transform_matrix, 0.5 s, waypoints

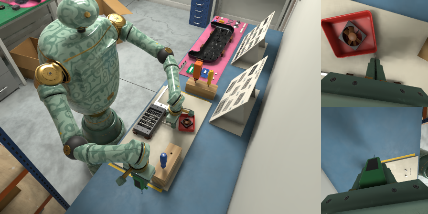R 563 -359 191, -1 0 -100, -100 1 1, 42. L 526 43 43, 0 0 -100, -1 -100 0, 3. Base. Camera 803 -659 1057, -30 59 -75, 89 46 1
right matrix: -0.011 -1.000 -0.010 0.563 -1.000 0.011 0.000 -0.359 0.000 0.010 -1.000 0.191; gripper: 0.042
left matrix: 1.000 -0.007 -0.001 0.526 -0.007 -1.000 -0.003 0.043 -0.001 0.003 -1.000 0.043; gripper: 0.003
base: 0.000 0.000 0.000

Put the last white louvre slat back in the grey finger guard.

right matrix: -0.005 -1.000 -0.004 0.563 -1.000 0.005 -0.002 -0.358 0.002 0.004 -1.000 0.193; gripper: 0.032
left matrix: 1.000 0.001 0.002 0.499 0.001 -1.000 -0.001 0.051 0.002 0.001 -1.000 0.093; gripper: 0.000
